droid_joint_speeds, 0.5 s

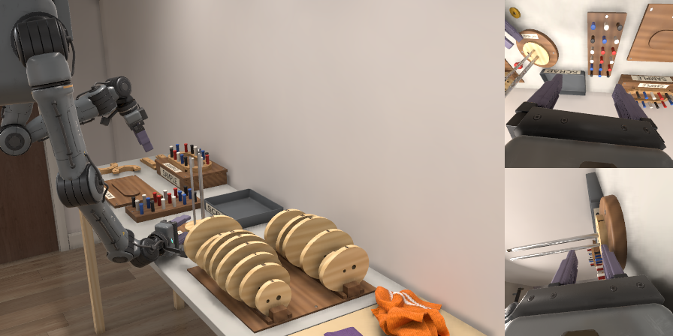R joints 5 9 -67 47 34 40 -58, 393 26 54, 75 66 0, 0 -1 -100, 45. L joints -23 1 2 137 33 -94 -33, 336 300 259, 34 0 -94, 0 100 0, 94. Torso joints 610. Base. Camera 8 -1783 818, 30 90 -30, 94 -33 -4

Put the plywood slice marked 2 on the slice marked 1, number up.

[0.17, 0.48, -0.37, 0.83, -0.02, -0.84, -0.39, 0.75, 0.00, 0.00, 0.00, 0.00, 0.00, 0.00, 0.00, 0.00, 0.000, 0.000, 0.000, 0.000]
